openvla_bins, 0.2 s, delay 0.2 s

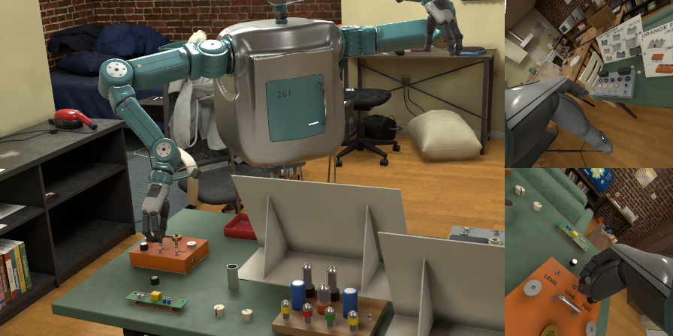R -245 179 1808, 6 95 30, -40 30 -86, 12, tips 15 32 124, 25 58 125, 6 61 125. L 533 -337 1952, 6 95 31, -41 -26 88, 96, tips 15 12 123, 21 -106 124, 4 -106 125. Base. Camera 807, -6 -95 -31

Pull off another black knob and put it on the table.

128 128 128 128 128 128 0 128 128 128 128 128 128 128 128 128 128 128 128 128 128 128 255 128 128 128 128 128 128 128 128 128 128 128 128
